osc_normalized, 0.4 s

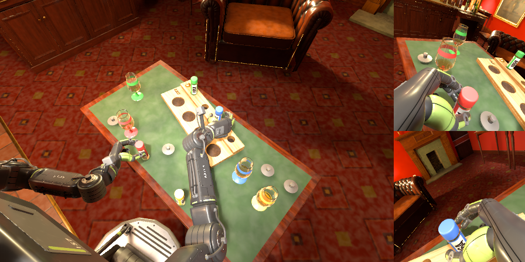R 679 -86 891, 73 45 -52, 52 -85 -1, 47, tips 15 16 124, 23 78 125, 6 77 125, -10 41 64, -22 40 58. L 395 102 880, 72 -39 -57, -48 -88 0, 24, tips 15 -27 124, 24 -67 125, 7 -66 125, -10 -40 62, -21 -40 55. Base. Camera 189 -252 1578, 47 26 -85, 50 -87 1

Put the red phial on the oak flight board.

[-0.158, -0.099, 0.170, 0.000, 0.000, 0.000, 0.02, 0.000, 0.000, 0.000, 0.000, 0.000, 0.000, 0.000, 0.000, 0.000, 0.000, -0.006, 0.008, -0.003, -0.007, 0.005, -0.003, -0.002, 0.212, 0.000, 0.000, 0.000, 0.80, 0.000, 0.000, 0.000, 0.000, 0.000, 0.000, 0.000, 0.000, 0.000, 0.001, -0.006, -0.019, -0.005, -0.004, -0.016, 0.000, 0.000, 0.000]
